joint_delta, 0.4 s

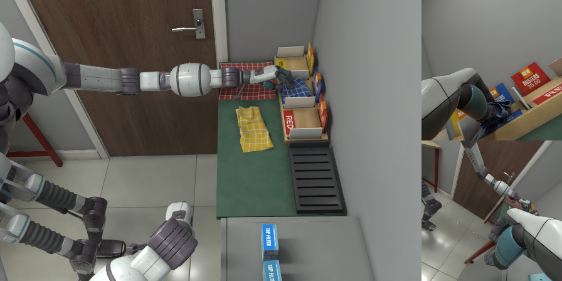R joints 78 59 -40 112 103 -83 -45, 613 -240 191, 1 0 -100, 0 100 0, 36, tips 21 30 153, 30 86 154, 6 86 155. L joints 59 38 -20 70 1 -1 40, 990 471 74, 82 -2 -57, -57 2 -82, 0, tips 18 -45 154, 26 -64 155, 6 -62 155. Torso joints 424. Base. Camera 781 -649 1125, -8 62 -78, 100 3 -8

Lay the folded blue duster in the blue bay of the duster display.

R500500500500500500500501t500500500i500500500 L513519459492516522514500t506473490i503519492m500509495 B500500500
